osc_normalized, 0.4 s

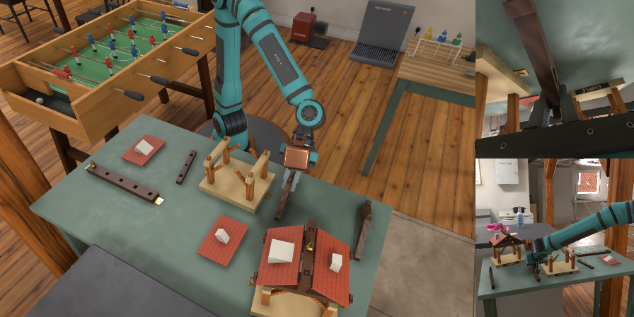R 331 557 62, 65 26 -71, -36 93 0, 16. Camera 879 903 825, -49 -50 -71, -72 70 0

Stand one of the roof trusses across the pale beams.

[0.012, -0.016, 0.348, 0.001, -0.005, 0.378, 1.00]
